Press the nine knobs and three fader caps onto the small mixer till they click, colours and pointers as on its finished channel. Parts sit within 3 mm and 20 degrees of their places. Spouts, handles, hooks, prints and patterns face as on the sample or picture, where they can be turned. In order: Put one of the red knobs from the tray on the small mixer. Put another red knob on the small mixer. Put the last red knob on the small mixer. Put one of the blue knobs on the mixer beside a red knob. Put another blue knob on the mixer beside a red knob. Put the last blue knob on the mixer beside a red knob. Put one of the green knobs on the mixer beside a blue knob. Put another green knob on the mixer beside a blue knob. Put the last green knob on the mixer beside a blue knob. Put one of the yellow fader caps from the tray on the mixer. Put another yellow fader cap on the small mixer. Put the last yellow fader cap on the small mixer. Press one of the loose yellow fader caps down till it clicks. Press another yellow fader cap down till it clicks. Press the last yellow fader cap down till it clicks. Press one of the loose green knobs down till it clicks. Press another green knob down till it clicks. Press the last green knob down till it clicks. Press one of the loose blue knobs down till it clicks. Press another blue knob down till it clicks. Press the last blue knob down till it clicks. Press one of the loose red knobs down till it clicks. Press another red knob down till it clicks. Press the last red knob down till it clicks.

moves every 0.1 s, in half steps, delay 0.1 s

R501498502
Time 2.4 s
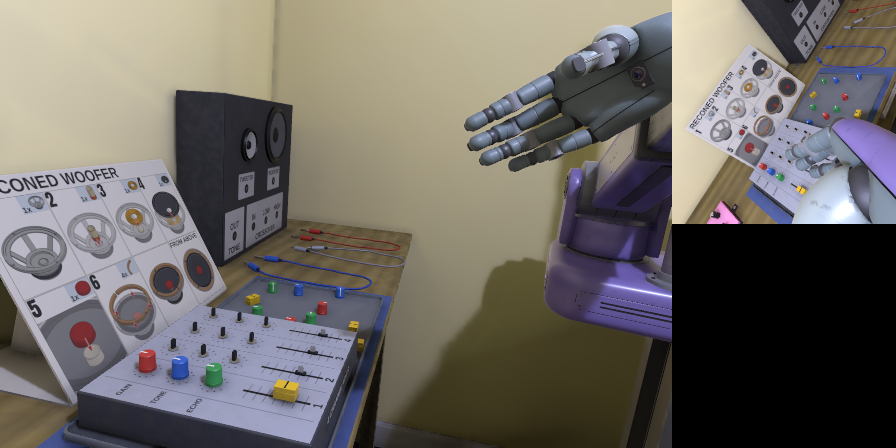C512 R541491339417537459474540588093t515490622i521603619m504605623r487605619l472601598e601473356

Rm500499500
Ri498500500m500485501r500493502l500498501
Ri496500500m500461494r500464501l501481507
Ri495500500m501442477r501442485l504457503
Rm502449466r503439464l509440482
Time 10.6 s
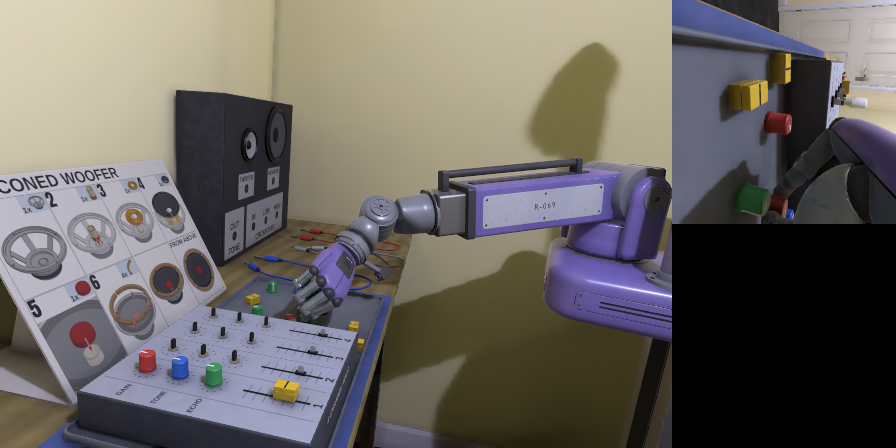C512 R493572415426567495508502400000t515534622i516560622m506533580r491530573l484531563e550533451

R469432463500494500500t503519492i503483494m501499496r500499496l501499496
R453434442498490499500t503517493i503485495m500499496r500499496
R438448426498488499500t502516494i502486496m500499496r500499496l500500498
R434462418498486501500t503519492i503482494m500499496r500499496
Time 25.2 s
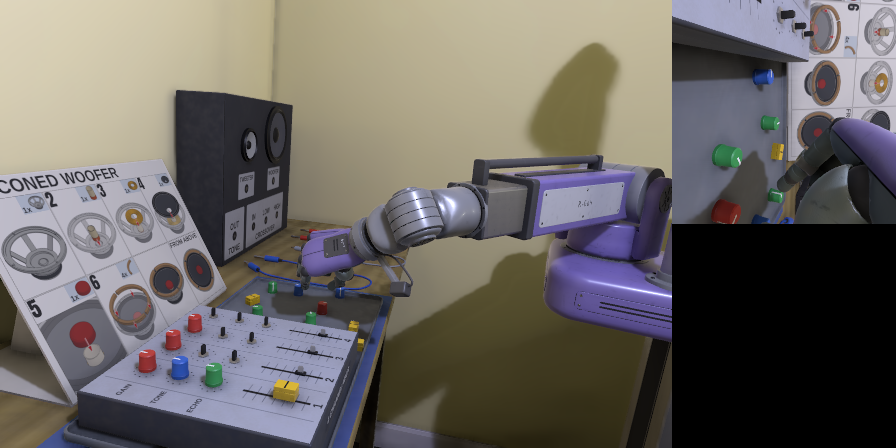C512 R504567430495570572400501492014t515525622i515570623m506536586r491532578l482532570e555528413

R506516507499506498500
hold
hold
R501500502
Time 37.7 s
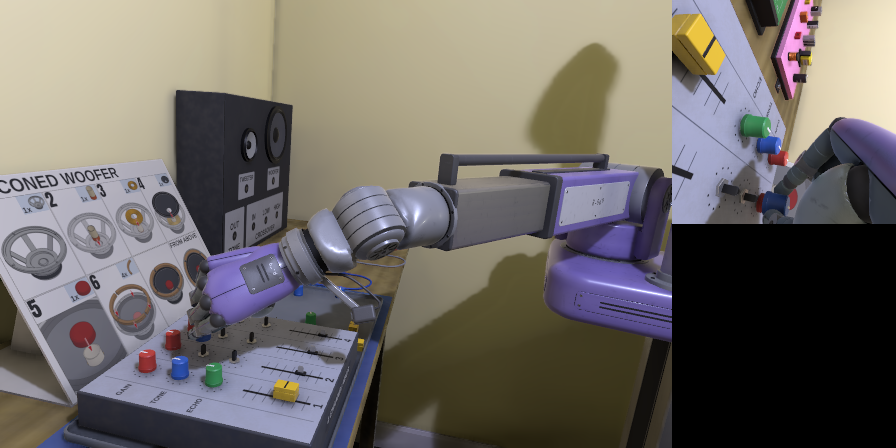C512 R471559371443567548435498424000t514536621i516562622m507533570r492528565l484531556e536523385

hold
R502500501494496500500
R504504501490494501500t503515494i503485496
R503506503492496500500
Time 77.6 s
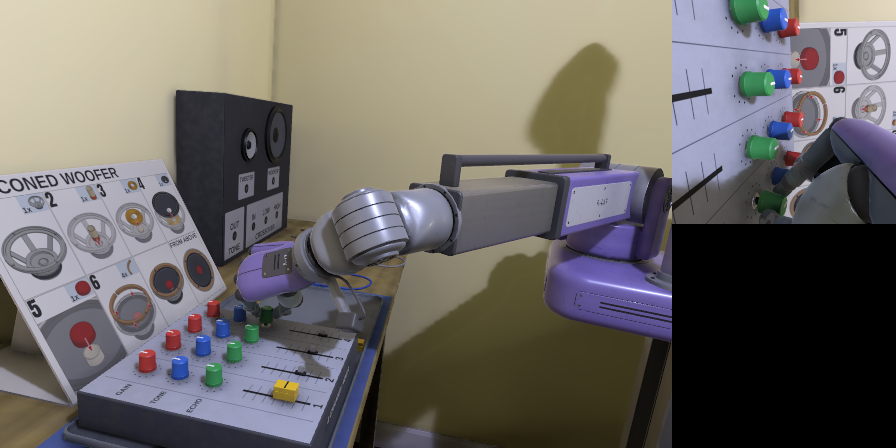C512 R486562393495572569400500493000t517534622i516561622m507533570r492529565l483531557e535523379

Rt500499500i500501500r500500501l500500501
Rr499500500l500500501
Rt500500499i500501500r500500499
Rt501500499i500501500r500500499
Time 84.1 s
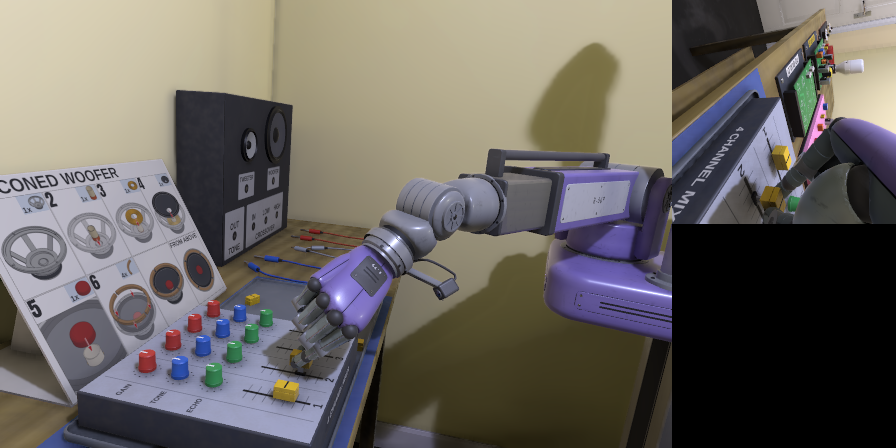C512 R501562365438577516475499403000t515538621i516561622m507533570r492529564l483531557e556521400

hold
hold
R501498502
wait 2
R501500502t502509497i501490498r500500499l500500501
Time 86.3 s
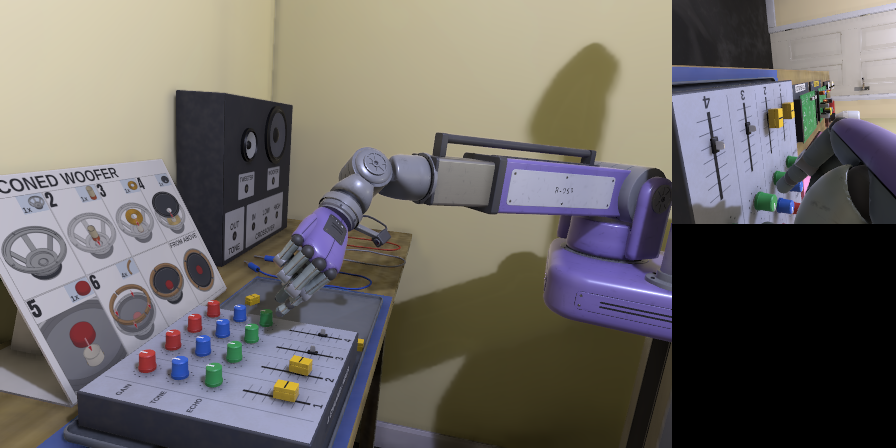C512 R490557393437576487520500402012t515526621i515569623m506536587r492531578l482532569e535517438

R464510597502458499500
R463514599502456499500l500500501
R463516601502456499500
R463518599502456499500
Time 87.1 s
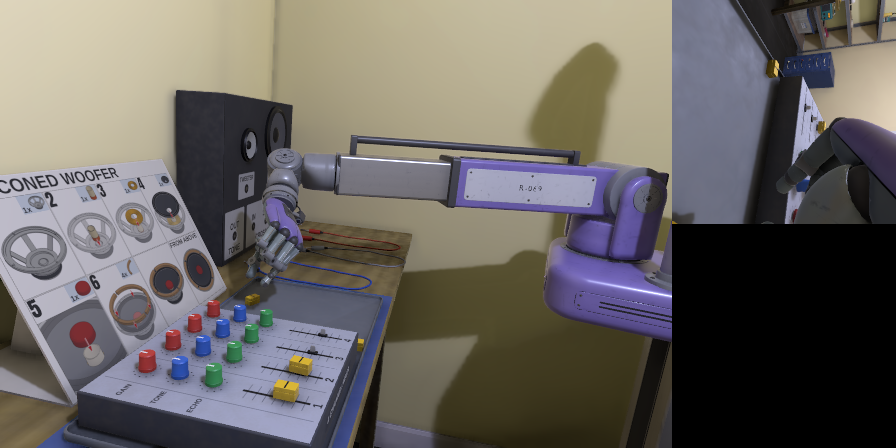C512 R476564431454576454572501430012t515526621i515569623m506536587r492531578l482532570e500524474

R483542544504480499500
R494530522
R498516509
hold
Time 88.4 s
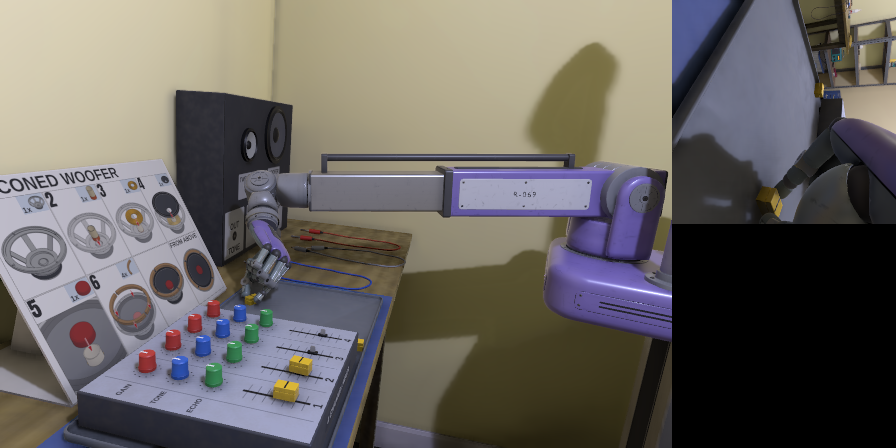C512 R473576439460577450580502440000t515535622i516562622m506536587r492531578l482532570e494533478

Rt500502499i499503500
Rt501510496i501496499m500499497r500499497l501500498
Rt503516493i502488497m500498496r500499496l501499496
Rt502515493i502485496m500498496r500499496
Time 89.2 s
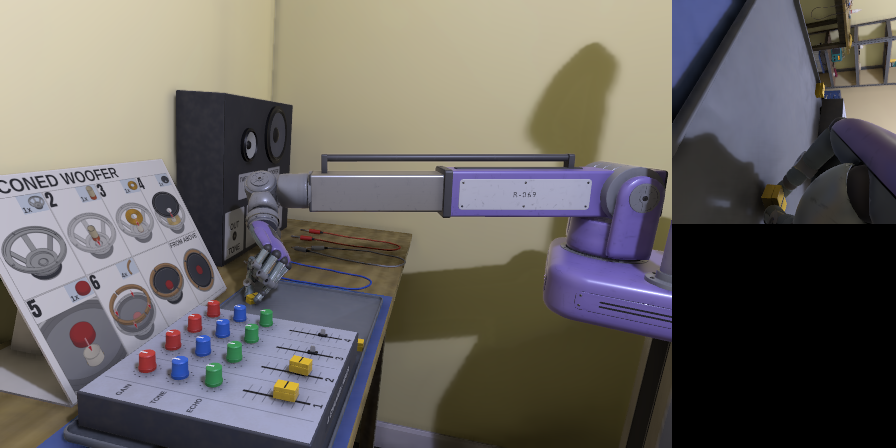C512 R473574439460577450580502439000t515538620i516562622m507533581r492530573l484531563e495530478

R529438448500526500500t502518494m500499496r500499496l500499496
R540442427498540501500m500499496r500499496
R549454412498546501500m500499496r500499496l500500497
R550466408498548501500m500499496r500499496
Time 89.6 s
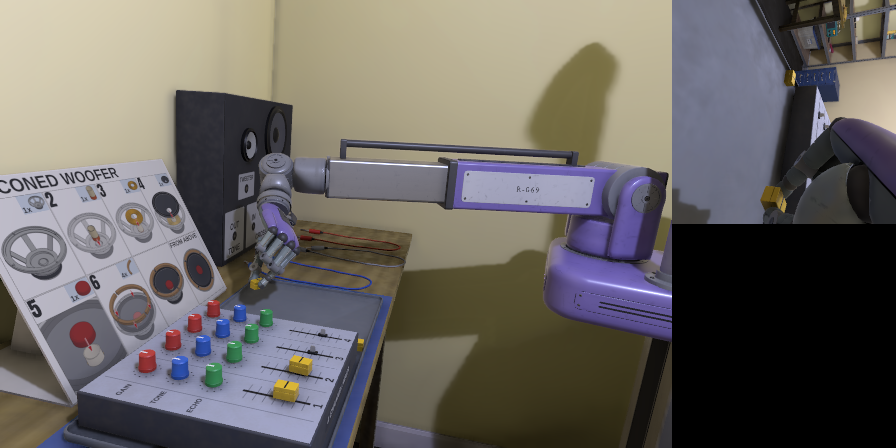C512 R478563427451577459566502424000t515538622i516561622m507533576r492528568l484530559e511521467

R549476406498548501500
R549482406496550501500t503518492m500500497r500500497
R548486408496548501500
R548490408498548501500
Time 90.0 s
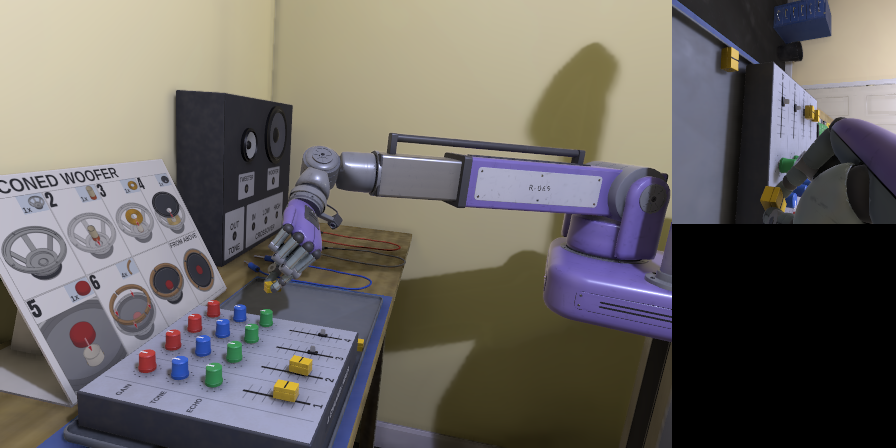C512 R487559409440577477537501407000t515538622i516561622m507532572r492528565l483531557e532518448

R548492408498548501500m500500498r500501498
R547496406498548501500
R547500406498548501500
R544504411498546501500
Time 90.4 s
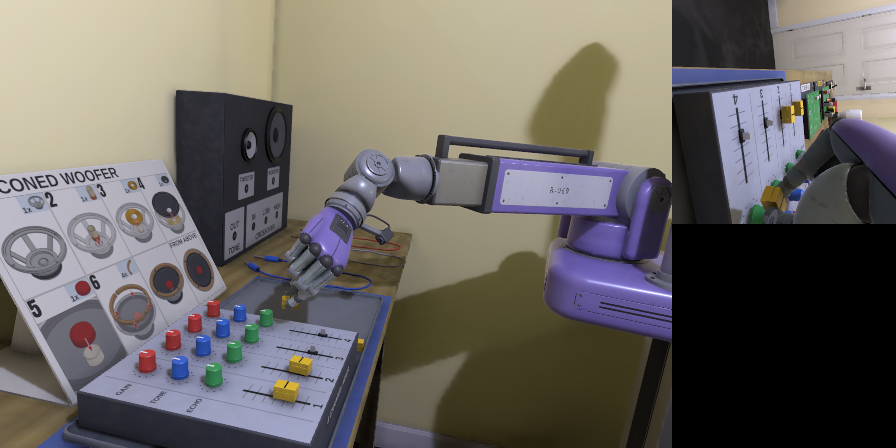C512 R496558391436577497504500400000t515538622i516561622m507532570r492528565l483531557e549517428

R539506423497540503500
R529508440497530503500
R518508466498516501500
R506508486500506500500
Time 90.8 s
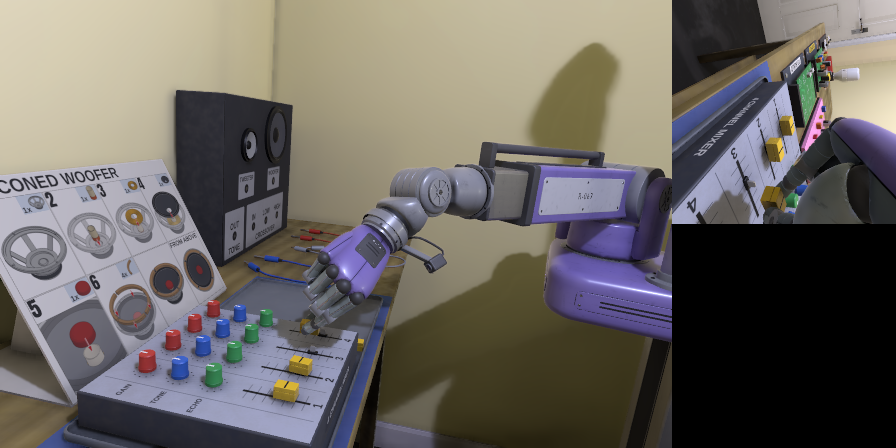C512 R503560377437576512479498402000t515538622i516561622m507532570r492529564l483531557e559519413

R502504499
hold
hold
R501502502498506501500
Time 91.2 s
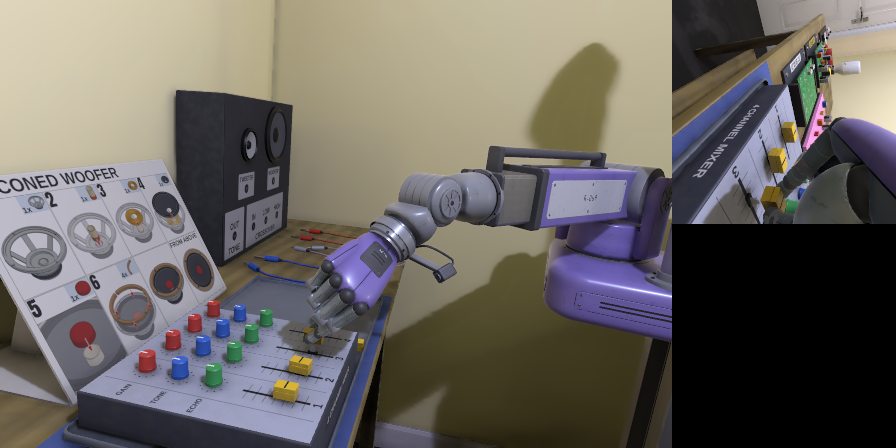C512 R504560376437576513478499403000t515538622i516561622m507532570r492529564l483531557e559520412

R501504504496510501500
R501506504498508499500
R501506502
R501508502500502500500
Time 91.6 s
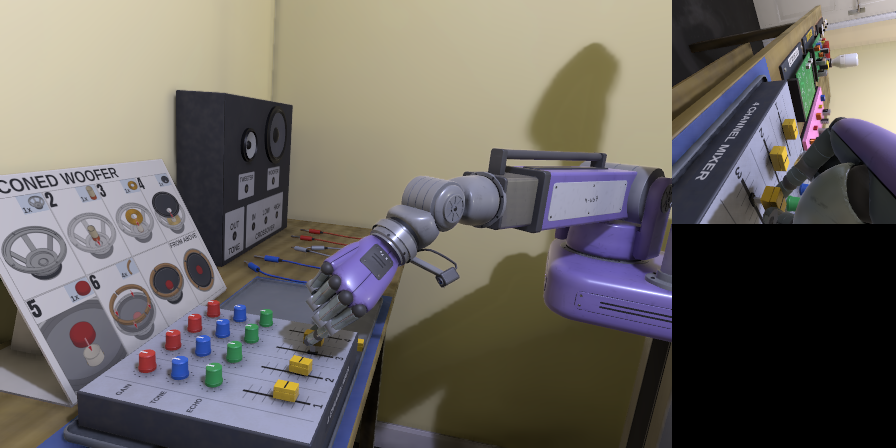C512 R504562377438577515473497404000t515538622i516561622m507532570r492529564l483531557e560521412

R501510502
hold
hold
hold
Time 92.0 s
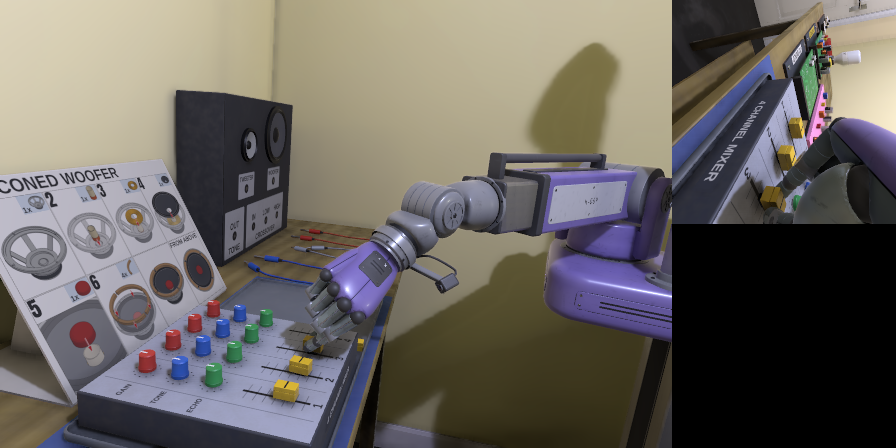C512 R503563377438577516472497404000t515538622i516561622m507532570r492529564l483531557e560523411

R501500502t502514494i502486496
Rt501505498i501495499r500500499
R501500502t500499500i500501500r500500501
Rr499500500
Rt500499500r500500499
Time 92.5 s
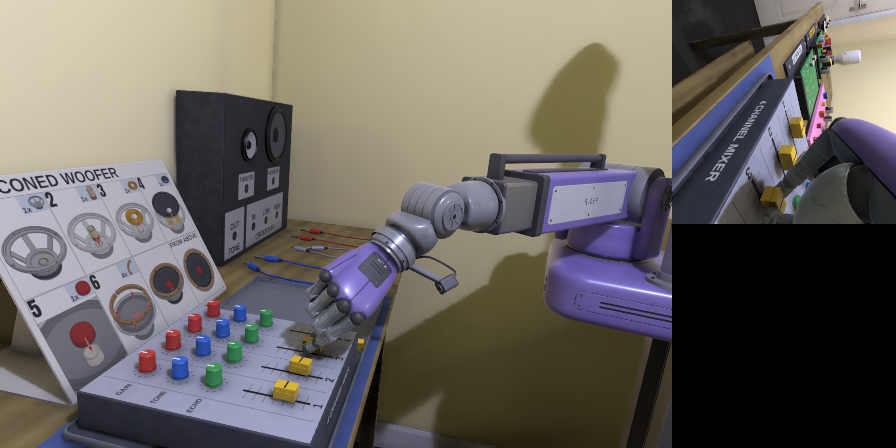C512 R503564377438577516472497404000t515537622i516563622m507532570r493528565l483531557e560523411

Ri500501500r500500499
R502492501t500497500i500503500
R503482503500498500500t500491500i499509501m500500504r500500503l500500502
R509466516499488498500t500488500i499510501m500501507l500500505
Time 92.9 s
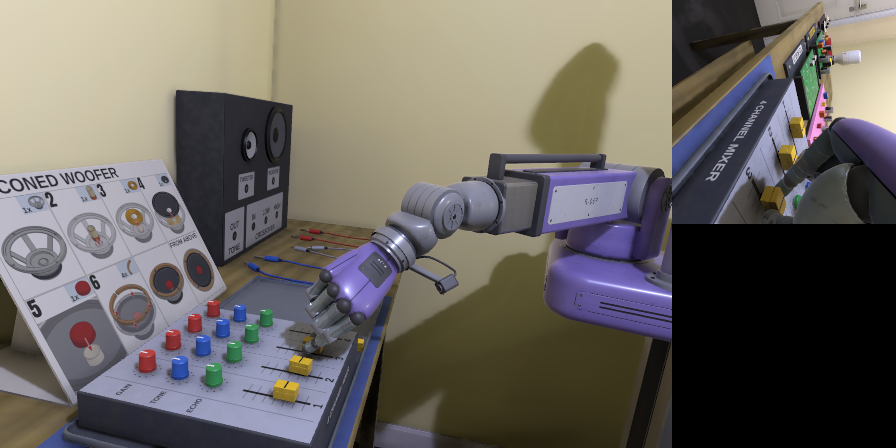C512 R504563377438577516472497404000t514535622i516565622m507532570r493528565l483531557e560522412

R513458534501478498500m500500509r499502509l499501510
R523472554501464496500i500502500m500503510l499501507
R529492569500452494500t501499500m500502506r499501505
R534510578502444493500i500498500m499503506r500501503l500501502
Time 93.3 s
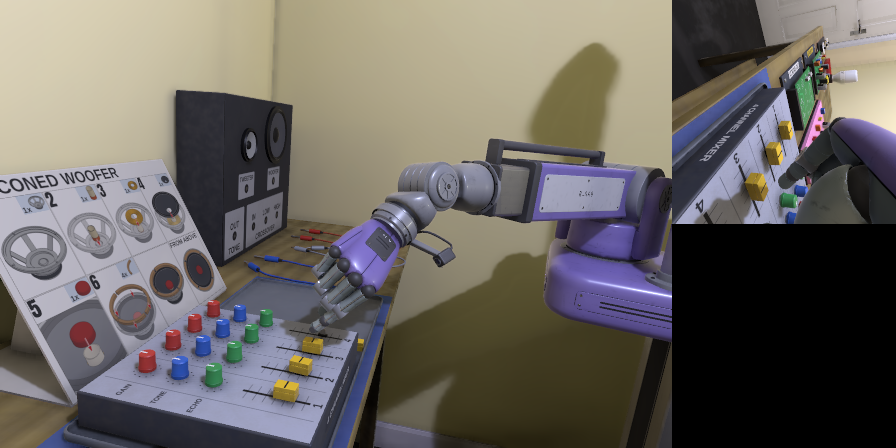C512 R507557384438578505490498400015t514524622i515574623m507534581r492530574l482531565e559517425

R534518578502442493500i500498500r500501503l500501502
R531532576502444493500i500498500r500501503l500501505
R530544573502448493500m500501502
R523552556503460495500
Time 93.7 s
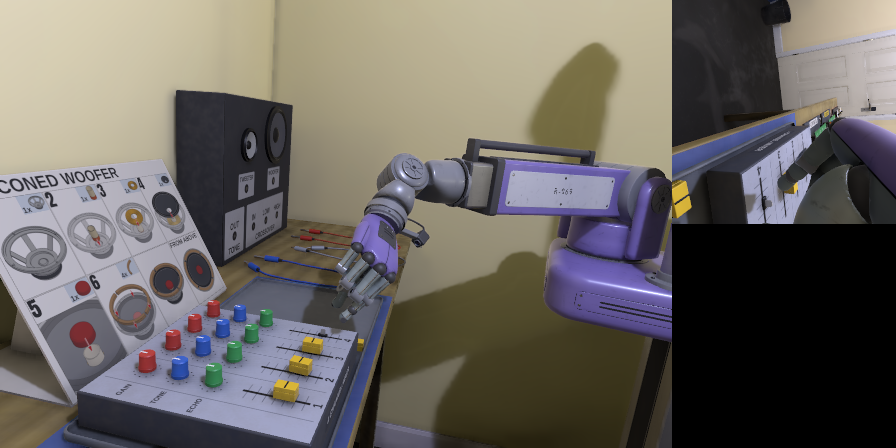C512 R514562398443580482529500404014t515524622i515571623m506536585r492531578l482532569e554520443

R514552536503474495500
R506538515
R502520506
hold
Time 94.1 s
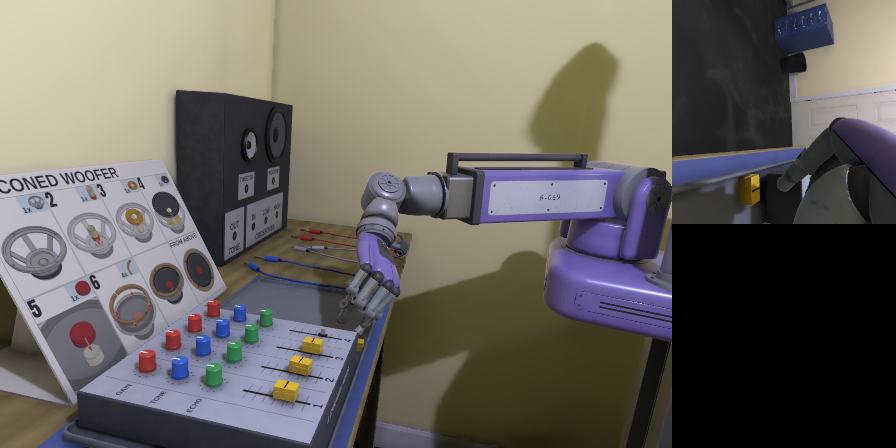C512 R516571404448582475544500410015t515524622i515571623m506536586r492531578l482532570e552526447

hold
hold
R503510503
R503518503
R502520501
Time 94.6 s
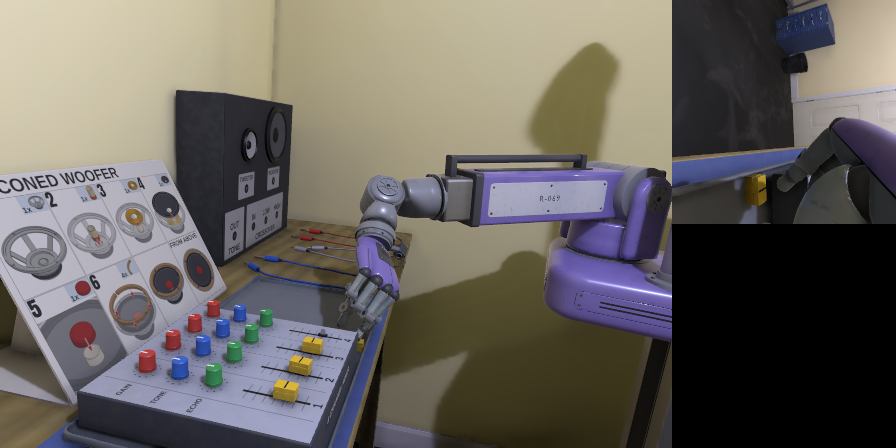C512 R516573404449582475544500410015t515524622i515571623m506536586r492531578l482532570e552528448

R502514501
R501508502
R501504502
R500500508
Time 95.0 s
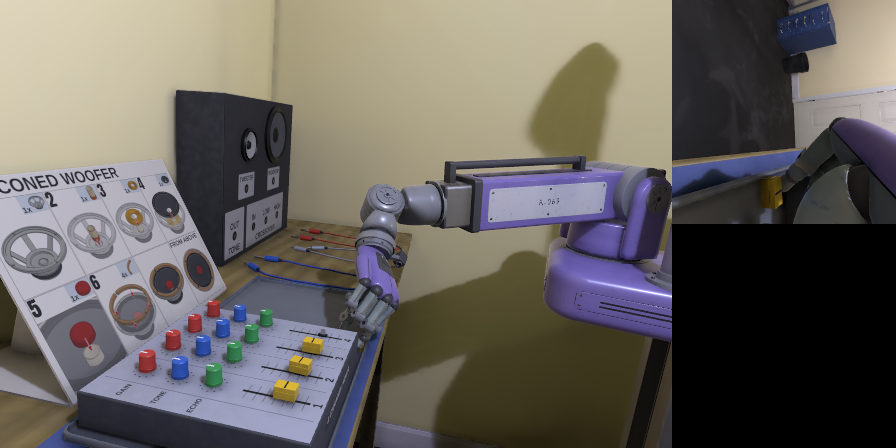C512 R516575404449582475543500410015t515524622i515571623m506536586r492531578l482532570e552530448

R502498514
R501498520
R500498523
R499498521
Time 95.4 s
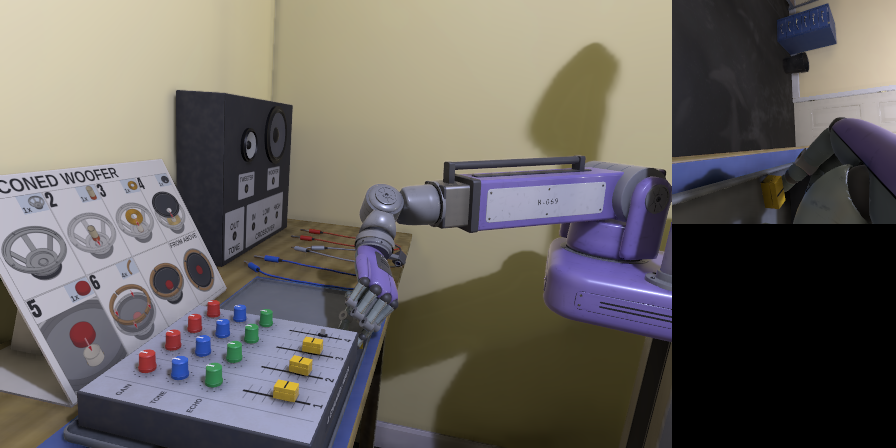C512 R516576407449582475543500410015t515524622i515571623m506536586r492531578l482532570e552530450

R501498518
hold
R501498504
hold
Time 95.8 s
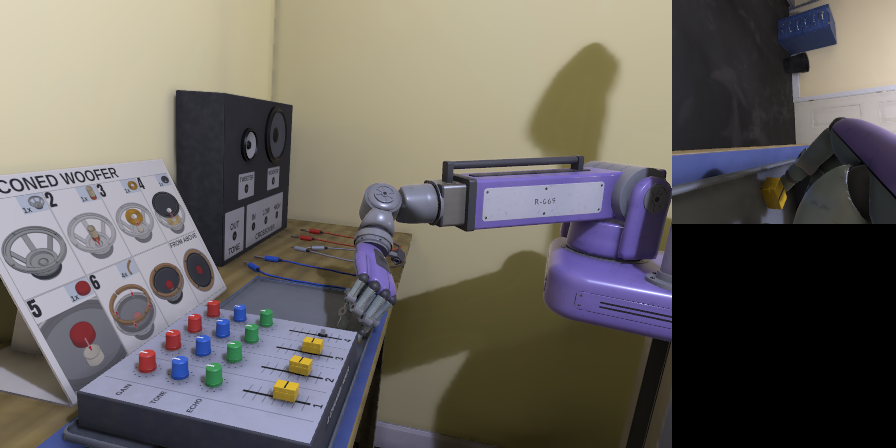C512 R516575410449582475543500410015t515524622i515571623m506536586r492531578l482532570e552530452

hold
R502498499
hold
hold
R501494502t500501500i500498500
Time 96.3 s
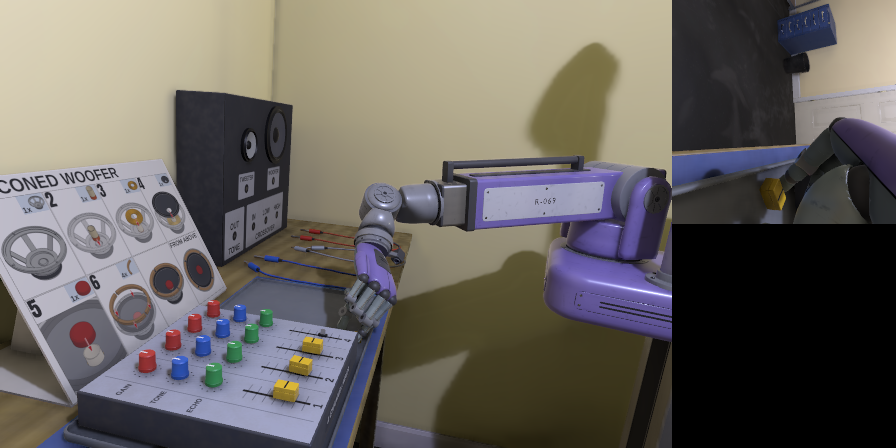C512 R516575409449582475543500410015t515524622i515571623m506536586r492531578l482532570e552530452

R501486502
R502472499502502499500t500501500
R503464497503504497500
R507478494506510492500
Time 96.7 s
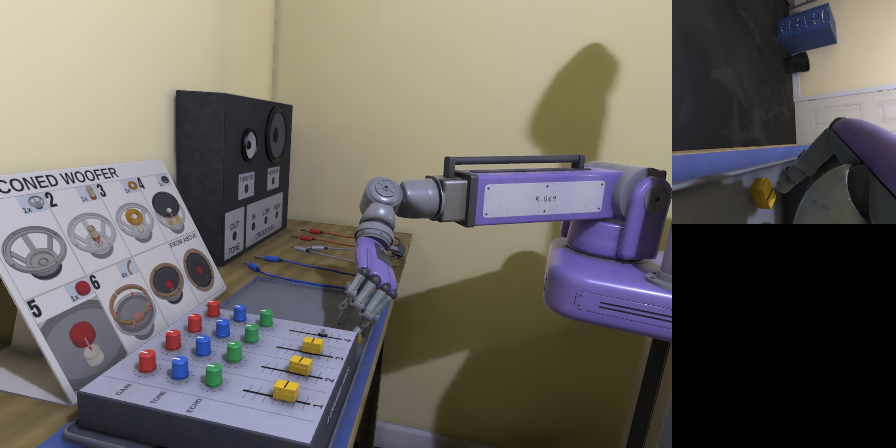C512 R517571409449583477542501409013t515525622i515569623m506536587r492531578l482532570e552526451

R508496492507514488500
R508506492506512490500
R505506496
hold
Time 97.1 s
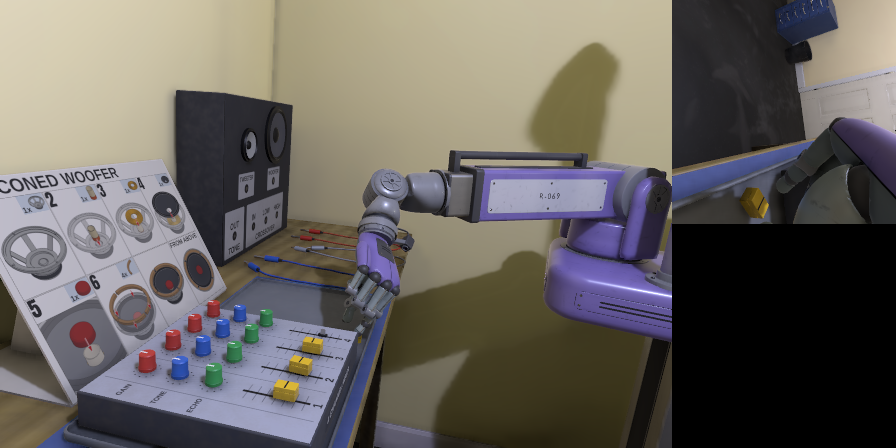C512 R518571408453587484536502407013t515525622i515569623m506536586r492531578l482532570e553524448

hold
hold
R501508502t499503500i500494499
R501518504t500507500i501493499
R501520504t500509500
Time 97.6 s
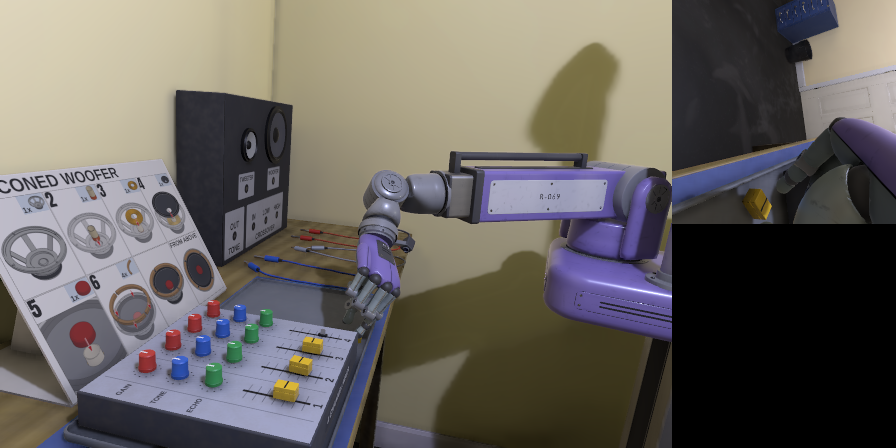C512 R518573408453587484536502407010t515527622i515566623m506536586r492531578l482532570e553526448

R501516502i501495499
Ri500495499
Rt500504500
Rt500503499i499505501
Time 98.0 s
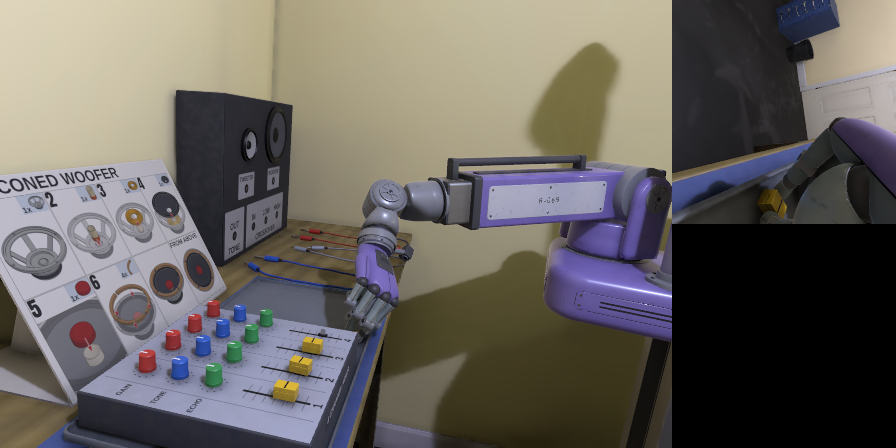C512 R518576408453587484536502407000t515534622i516561622m506536586r492531578l482532570e553528448

Rt501510496i500498500m500499497r500499497l501500498
Rt502516493i502489497m500498496r500499496l501499496
Rt502515493i503485496m500498496r500499496l502499496
R502496501t502517494i503482495m500498496r500499496l502499496
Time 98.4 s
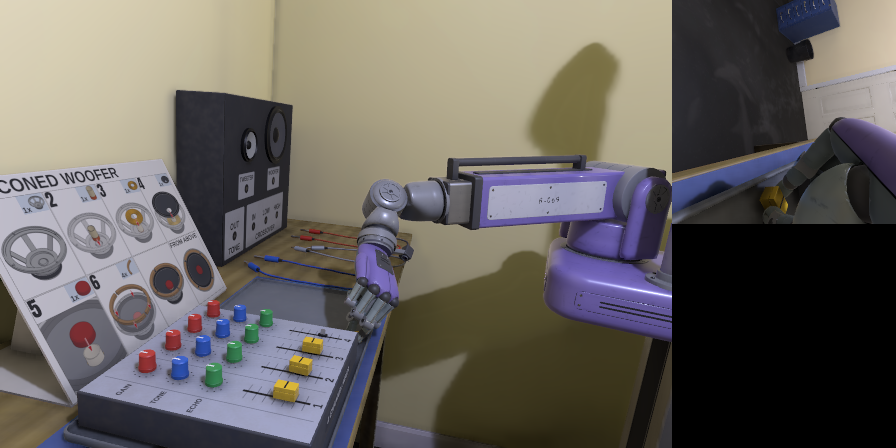C512 R518576408453587484536502407000t515539620i516562622m506535584r492530576l482532567e553528448

R502488501m500498496r500499496l502500496
R499468498500502500500m501499496r500499496l501499496
R496448493500506500500m501499496r500499496l501499496
R488432480498518501500m500499496r500499496l500499496
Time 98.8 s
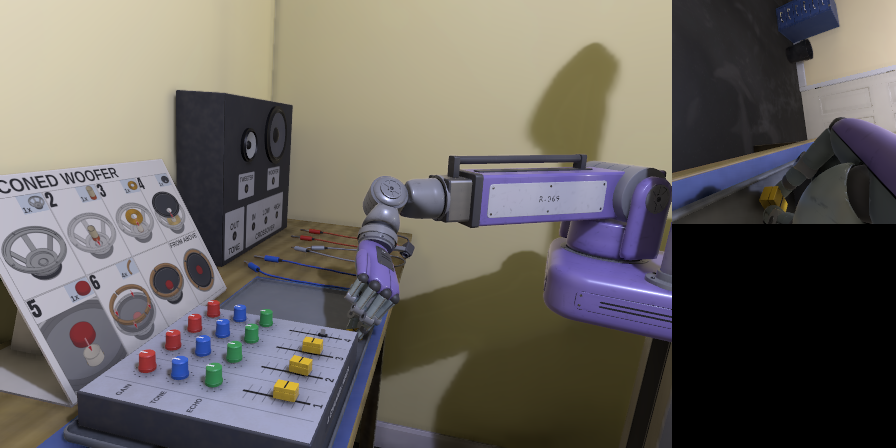C512 R518572408453587484535502406000t515539621i516562622m507533579r492529572l484531562e553524448

R482428465498532501500m500499496r500499496
R474442451498542501500m500499496r500499496
R470460444496546501500m500499496r500500496l500501499
R468478442496548501500
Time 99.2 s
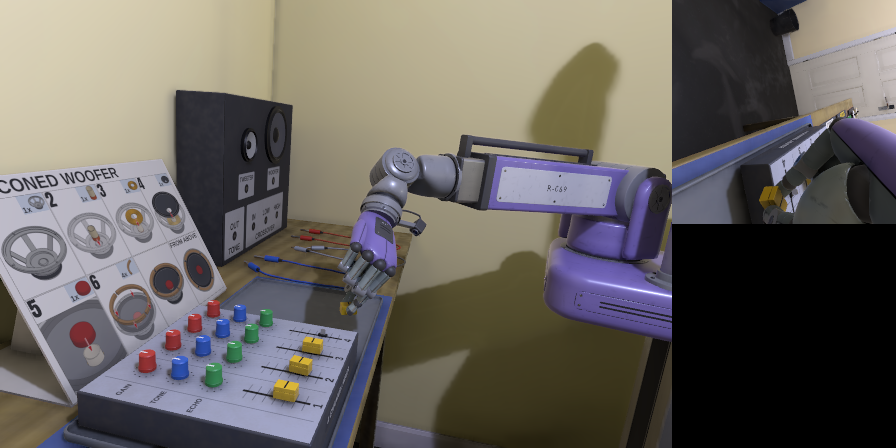C512 R513560401450587495513501401000t515539621i516562622m507532575r492528568l484530558e555515438

R468490444496548501500m500500497r500500497l500501499
R473504454496542501500
R480512464496530501500
R489512482499516502500m500500498r500501498
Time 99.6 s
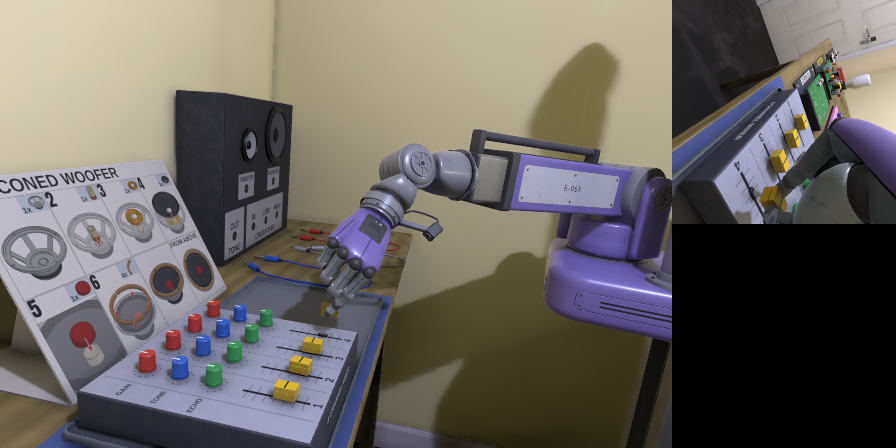C512 R507559390451587508482499402000t515539621i516562622m507532571r492528565l483531557e556515425

R496508495
hold
hold
hold
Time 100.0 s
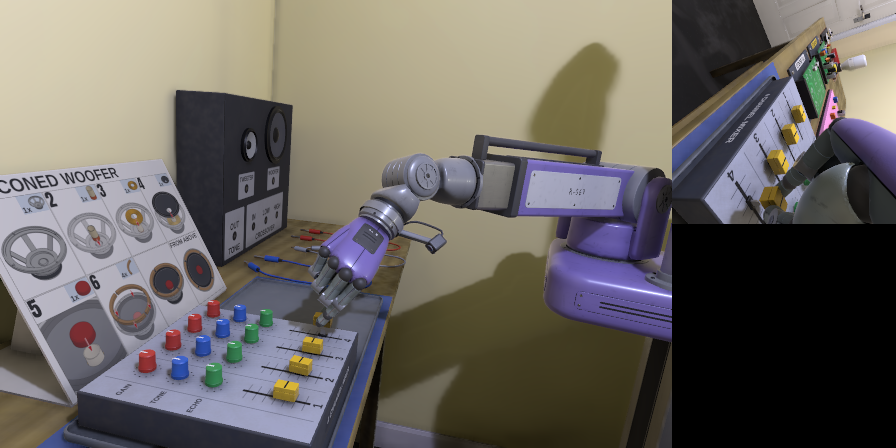C512 R506560389451586510478499403000t515539621i516562622m507532570r492529564l483531557e556516424

R503502503494500502500
R504506505490500503500
R504506505490500503500
R503508503
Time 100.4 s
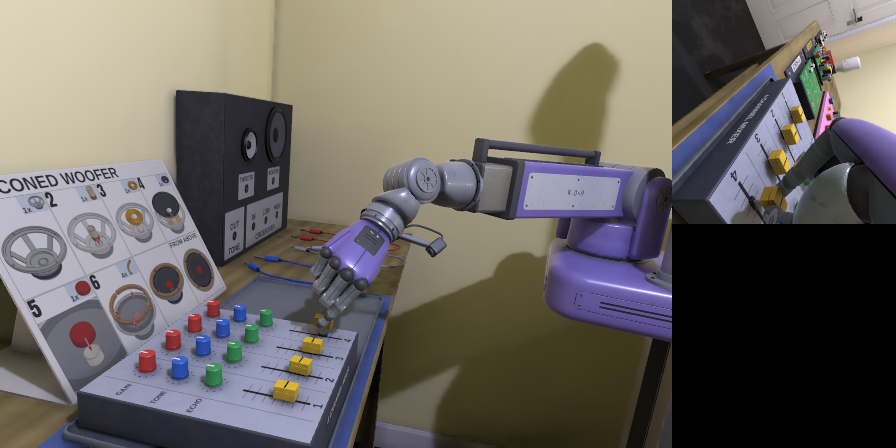C512 R506561389450586506478494403000t515539621i516562622m507532570r492529564l483531557e557518426

R502508501
R501510502
hold
hold
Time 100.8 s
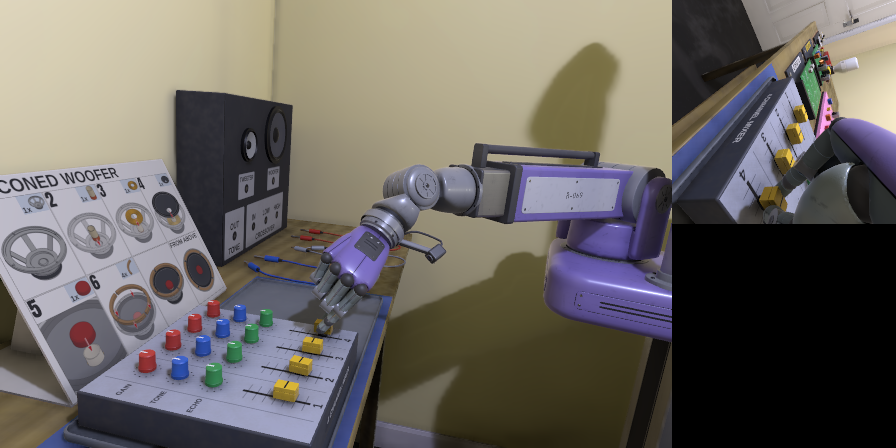C512 R506563389449586505478493403000t515539621i516562622m507532570r492529564l483531557e557520427

hold
R502500501t502512495i501486496
Rt501504498i501495499
Rt500499500i501500500r500500501
Ri501501500r499500500
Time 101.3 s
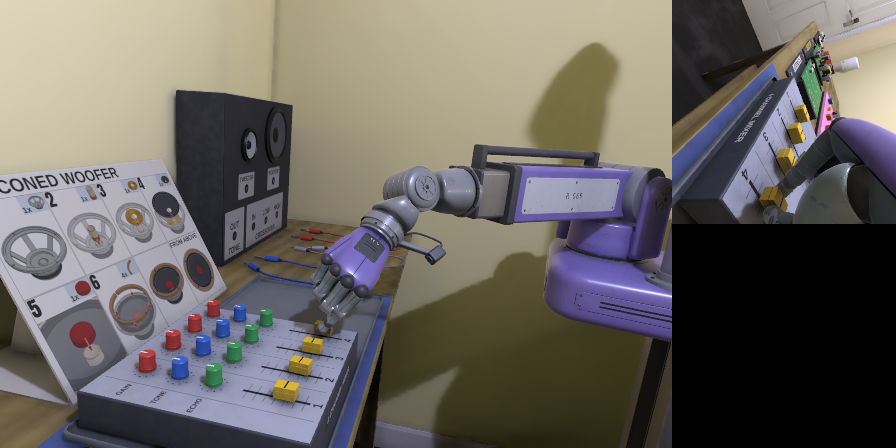C512 R507563389449586505478493403000t515538621i516563622m507532570r492529564l483531557e557520427

Ri500501500r500500499
Rt500499500r500500499
R501492502t500497500i499502501
R501484502500502500500t500490500i499507501m500500504r500500503l500500503
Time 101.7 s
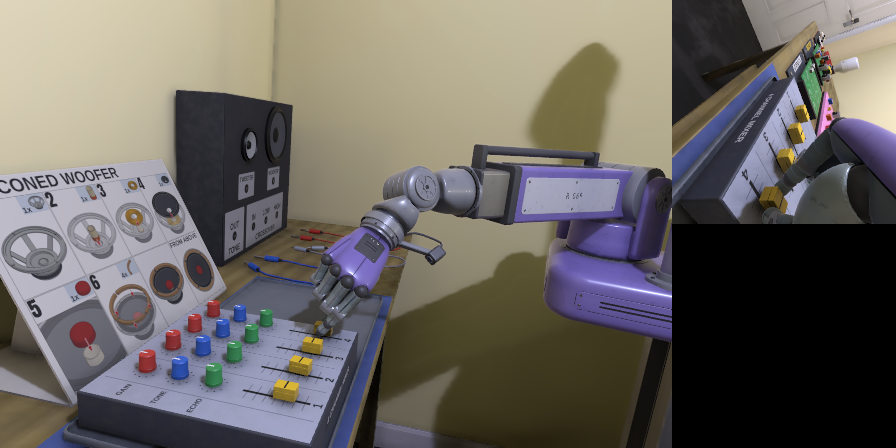C512 R507563389449586505478493403000t515537621i516565623m507532570r492529565l483531557e557520427

R501474502494510493500t500490500m500501507r499501507l500500505
R501468502486518485500i499503500m500500509r499501505l499501510
R499474504476526480500i500499500m500503510l500500505
R497484505470532475500m500502506r500501503l500500503
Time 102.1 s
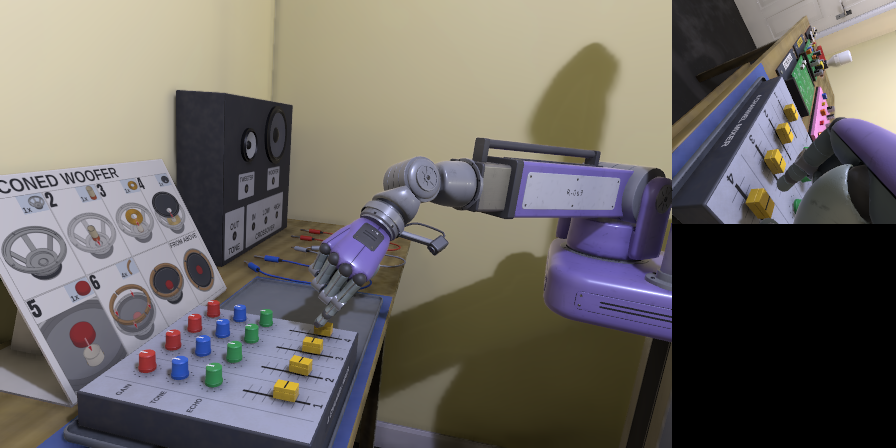C512 R507559389456590504469489406010t515527621i515571623m507532578r492530571l482531564e557516427

R498490507466536474500i500499500m500501505r500501503l500500505
R498494507465538476500m499502505r500501503l500501506
R500496506464536481500r500501503
R502498506462536481500r500501503
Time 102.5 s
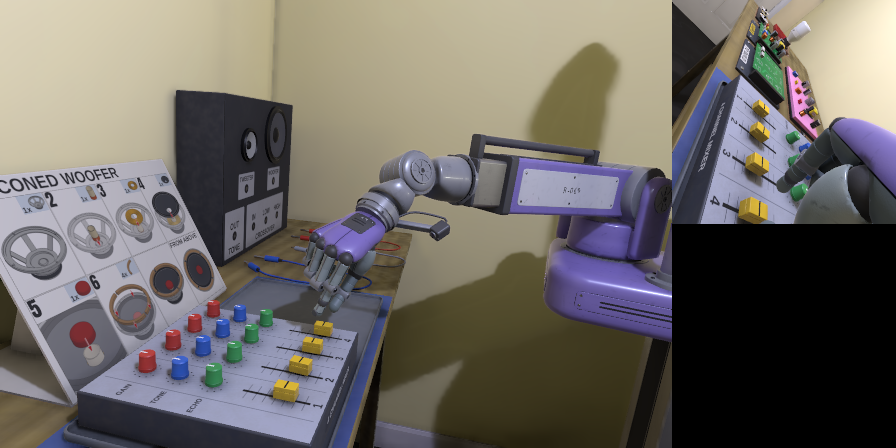C512 R507557390471595491444476421011t515526621i515569623m506535585r492531575l482531568e557517430

R502500506465532485500l500501502
R502502506468528488500
R502502506478520494500
R502500506487514497500
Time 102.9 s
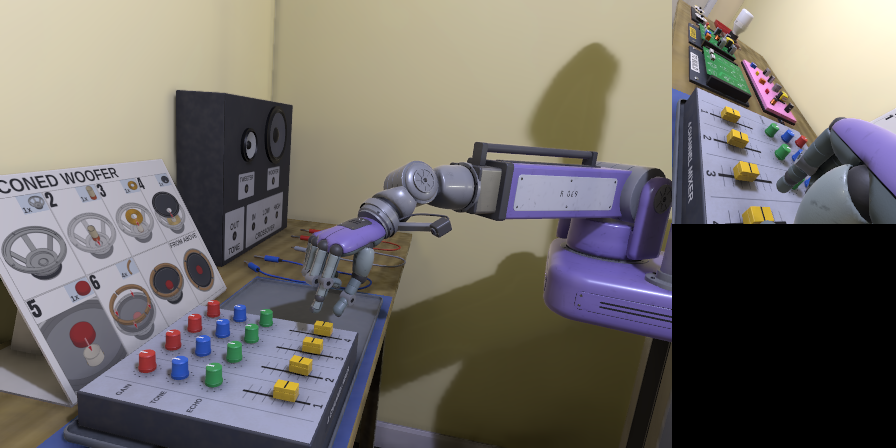C512 R507558390477594474426466442012t515526621i515569623m506536587r492532578l481532570e560521433

R501500504
R501500502498502499500
hold
hold
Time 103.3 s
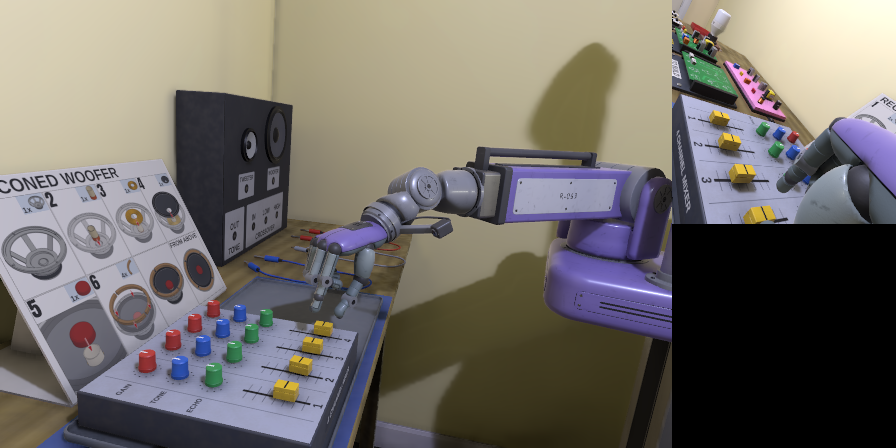C512 R507558390477593471423464447012t515526621i515569623m506536587r492532578l481532570e560521434

hold
Rt504501501i500503500m500501501
Rt527513499i499524498m499510516r499501506l500501502
Rt546532488i503549488m497547536r496523531l497508515
Rt546550471i508559475m498585526r492568538l487537531
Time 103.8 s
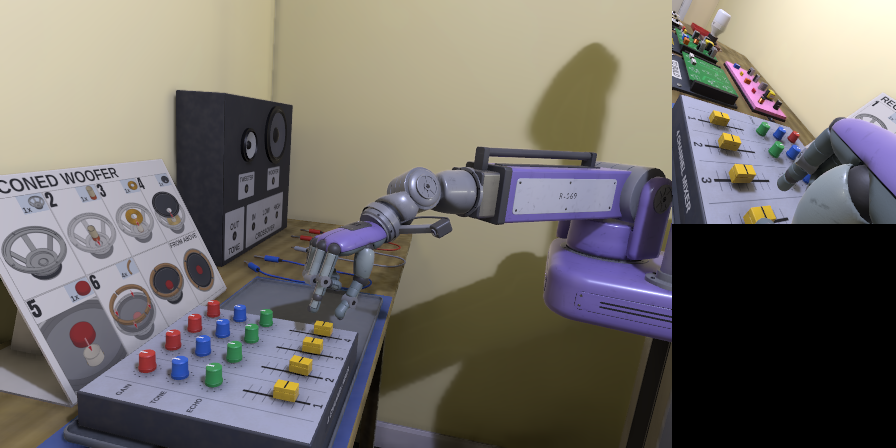C512 R507558390477593471423464447016t532532622i515583623m505542597r491533582l481533572e560521434

Rt522559459i508544475m499594498r492596513l480572518
Rt494550462i508523481m500563481r495584485l482577494
Rt485530477i505509491
Rt492510492i502500500m501506495
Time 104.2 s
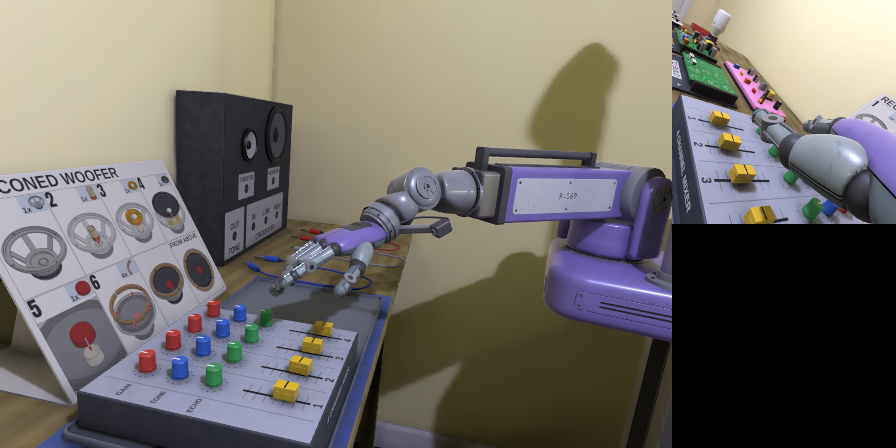C512 R507558390477593471423464447026t564597578i525637596m504640607r483631602l461609592e560521434

Rt498495504i495479517m500484511r500497503l500503496
Rt495479512i491448528m499439518r501464521l501484512
Rt484466512i493425521m501410498r505415511l509446519
Rt472457503i498434507m503417471r508407483l516424499
